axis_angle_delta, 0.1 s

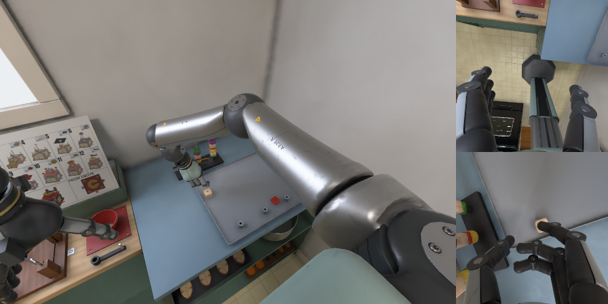R 633 -226 95, 4 -37 -93, -93 32 -17, 7, tips 0 -39 145, 23 18 146, 0 -15 123, -23 -20 110. L 389 134 365, 0 0 -100, 0 -100 0, 126, tips 0 76 145, 23 -74 147, 0 -74 147, -23 -74 147. Base. Head -32 42. Camera 127 -43 729, 63 -39 -67, -53 -85 0

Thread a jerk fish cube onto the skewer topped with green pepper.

right position: -1.4 1.5 -1.3; rotation: -0.04 0.03 -1.00 6.3; gripper: 0.7; thumb: 0.0 0.0 0.0; index: 0.0 0.0 0.0; middle: 0.0 0.0 0.0; ring: 0.0 0.0 0.0
left position: 0.0 0.0 0.0
base: 0.0 0.0 0.0
